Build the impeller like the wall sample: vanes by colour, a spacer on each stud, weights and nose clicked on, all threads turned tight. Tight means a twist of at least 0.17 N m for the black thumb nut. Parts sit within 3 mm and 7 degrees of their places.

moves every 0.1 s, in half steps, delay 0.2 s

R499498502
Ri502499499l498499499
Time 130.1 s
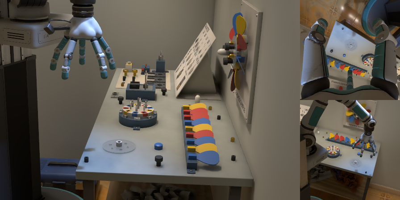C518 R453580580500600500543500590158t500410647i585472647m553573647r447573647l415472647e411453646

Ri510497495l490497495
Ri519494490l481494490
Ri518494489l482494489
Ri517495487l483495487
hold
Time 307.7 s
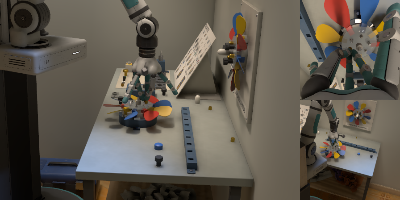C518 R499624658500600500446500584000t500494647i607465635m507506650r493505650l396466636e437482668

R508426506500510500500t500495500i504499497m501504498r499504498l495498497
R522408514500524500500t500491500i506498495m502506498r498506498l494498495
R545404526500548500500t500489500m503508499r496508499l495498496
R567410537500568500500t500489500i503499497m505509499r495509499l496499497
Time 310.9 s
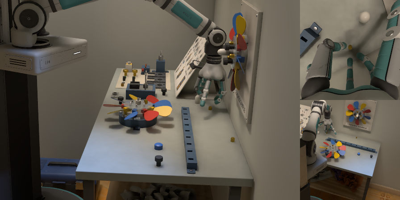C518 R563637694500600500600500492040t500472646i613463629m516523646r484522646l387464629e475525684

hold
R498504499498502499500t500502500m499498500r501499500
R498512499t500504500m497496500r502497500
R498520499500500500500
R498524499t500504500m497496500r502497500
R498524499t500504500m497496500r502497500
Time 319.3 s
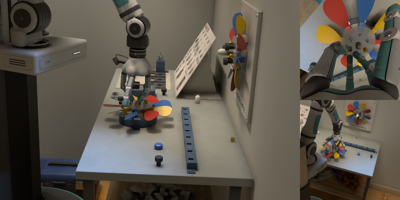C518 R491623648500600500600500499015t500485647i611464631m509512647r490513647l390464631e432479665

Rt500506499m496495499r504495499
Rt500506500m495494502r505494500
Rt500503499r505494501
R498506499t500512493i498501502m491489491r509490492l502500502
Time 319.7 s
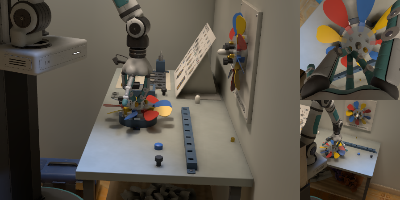C518 R491623648500600500600500499002t500493647i612464630m506507648r493508648l387463629e432479665

R498514499t500524483i495502504m481477482r516479482l503501503
R497520500t500531474i494502505m477472474r520475474l506502505
R496526499t500526480i494502505m480476480r517479480l506502505
R496530499t500521484i494502505m483480484r515483484l506502505
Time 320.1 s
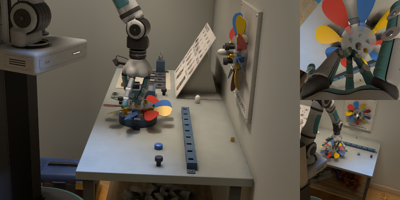C518 R491624648500600500600500499000t500496646i609465632m506504650r494505648l389464631e433480664

R498534499t500518488i494502505m485483487r513486488l506502505
R498536499t500514491i495501503m487487490r511489490l505502504
Rt500510495i499500501m490490493r508492494
Rt500505497i502499499m492494495r506495496l499500500
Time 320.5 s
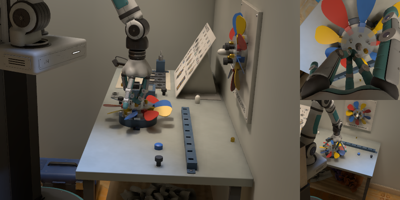C518 R491625648501600500600499499000t500496646i602467638m506504650r494505648l397466637e433480664

Ri504499497l497499498
R497532498t500505497m492494495r506495496l497499497
R498512499t500498500i504499497m496499498r502500498l496499497
R498492499t500485501i508497493m504510498r495510499l492497493
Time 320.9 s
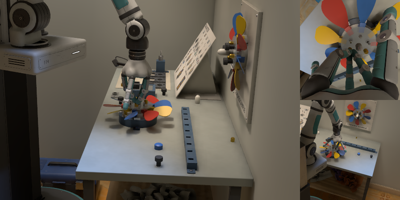C518 R491625648501600500600499499000t500496645i603466637m507505651r494505648l396466637e433480664

R497480498t500477501i507497494m509517497r489518500
R497472498t500480501m511520499r490516500l496498496
R496474499i504499497m508512498l496499497
R498480499i504499497
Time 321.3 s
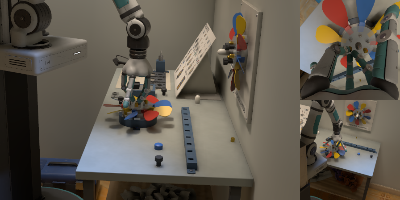C518 R491622648500600500600500499024t500478647i607465635m511515648r488516647l392465634e430479665

R508488493498500499500i504499496m501501499
R520496483499500494500i504499497l497499497
R544500468500502490500
R563500455500502487500
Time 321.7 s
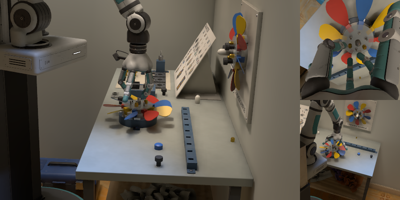C518 R493619647502600500600498499041t500472647i610464632m517523646r483523647l389464631e429478665

R579498444499500484500
R586498437499500482500
R590498435500502480500
R592500433500502480500
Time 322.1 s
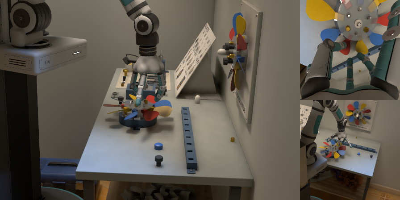C518 R508619637511599500599489499041t500472647i613463629m517523646r483523647l387463629e437483660

R592508433498502479500
R590516435498502479500
R583522442499500482500
R570522450499500484500
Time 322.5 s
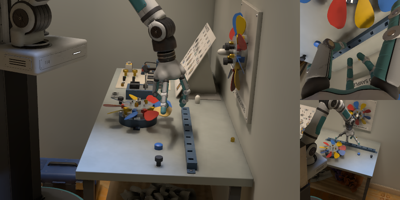C518 R529621623525597499597475497041t500472647i613463629m517523646r483523647l387463629e446491652

R549514464500500487500
R534506478500500490500
R533514492
R544530501
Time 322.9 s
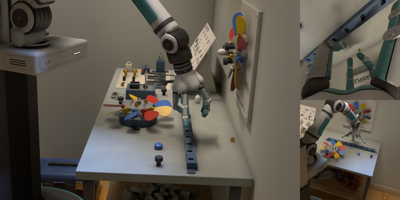C518 R544625613535594499594465497041t500472647i613463629m517523646r483523647l387463629e452499647

R556546504
R559550504
R552544504
R540532503
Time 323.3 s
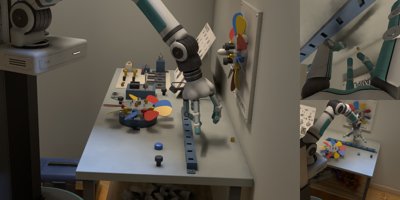C518 R554632614535594499594465497041t500472647i613463629m517523646r483523647l387463629e461510646

R526520502
R514510501
R507502500
R500500500
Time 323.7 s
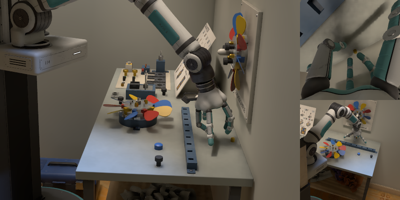C518 R562639614535594499594465497041t500472647i613463629m517523646r483523647l387463629e466517645

hold
hold
Rt500510500
Rt500523496
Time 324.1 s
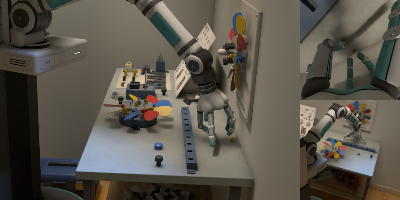C518 R563640614535594499594465497041t500472647i613463629m517523646r483523647l387463629e466518645

Rt500526492
Rt500527488
hold
Rt500509495
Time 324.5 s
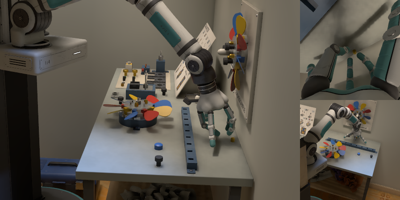C518 R563640614535594499593465497025t500496641i613463629m517523646r483523647l387463629e466518645

hold
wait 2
R500500500t500498501
R503506500
R510514500t500499501
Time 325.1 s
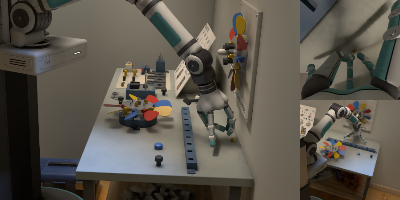C518 R563640614535594499593465497028t500508635i613463629m517523646r483523647l387463629e466518645

R516520499
R516522499
R510518500
R506510499
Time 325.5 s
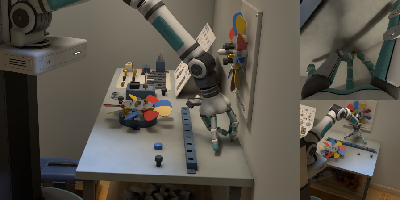C518 R566644614535594499594465497027t500507636i613463629m517523646r483523647l387463629e468523645

R503504500
R501500498
hold
hold
